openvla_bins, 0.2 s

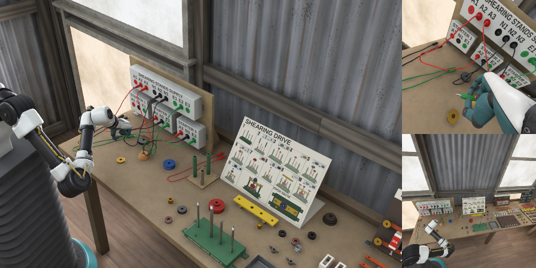R -370 18 1930, -7 77 64, 60 -47 64, 1, tips 17 34 106, 19 56 108, 7 45 62, -10 43 56, -22 41 51. Base. Camera 1271, 0 -81 -59

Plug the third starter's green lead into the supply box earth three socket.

132 125 124 132 150 146 0 128 128 128 128 128 128 128 128 128 128 128 128 128 128 128 128 128 128
